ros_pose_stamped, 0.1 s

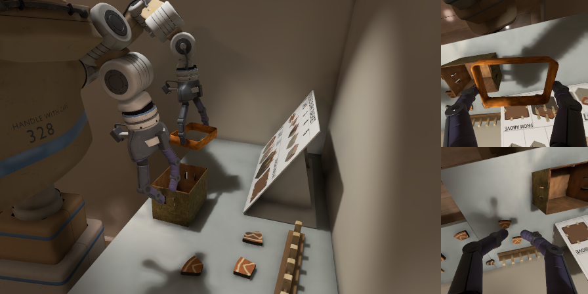R 438 -182 163, 23 8 -97, 38 91 17, 21, tips 0 -19 146, 0 18 146. L 445 112 177, 15 -3 -99, 30 95 1, 125, tips 0 73 146, 0 -68 146. Base. Camera 576 -674 495, -6 91 -41, 99 9 6
right_pose: {position: {x: 0.4380, y: -0.1819, z: 0.1630}, orientation: {x: 0.204, y: 0.971, z: 0.066, w: 0.105}}
right_gripper: {position: 0.0210}
right_thumb: {thumb_x: 0.0000, thumb_y: -0.0193, thumb_z: 0.1461}
right_index: {index_x: 0.0000, index_y: 0.0183, index_z: 0.1463}
left_pose: {position: {x: 0.4446, y: 0.1116, z: 0.1770}, orientation: {x: 0.154, y: 0.985, z: -0.005, w: 0.076}}
left_gripper: {position: 0.1246}
left_thumb: {thumb_x: 0.0000, thumb_y: 0.0734, thumb_z: 0.1461}
left_index: {index_x: 0.0000, index_y: -0.0678, index_z: 0.1459}
base: {forward: 0.0000, left: 0.0000, turn_left: 0.000}

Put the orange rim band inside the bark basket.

right_pose: {position: {x: 0.4376, y: -0.1782, z: 0.1639}, orientation: {x: 0.204, y: 0.971, z: 0.064, w: 0.105}}
right_gripper: {position: 0.0212}
right_index: {index_x: 0.0000, index_y: 0.0185, index_z: 0.1462}
left_pose: {position: {x: 0.4438, y: 0.1158, z: 0.1764}, orientation: {x: 0.155, y: 0.985, z: -0.007, w: 0.077}}
left_gripper: {position: 0.1097}
left_thumb: {thumb_x: 0.0000, thumb_y: 0.0640, thumb_z: 0.1496}
left_index: {index_x: 0.0000, index_y: -0.0525, index_z: 0.1488}
base: {forward: 0.0023, left: -0.0192, turn_left: 0.007}
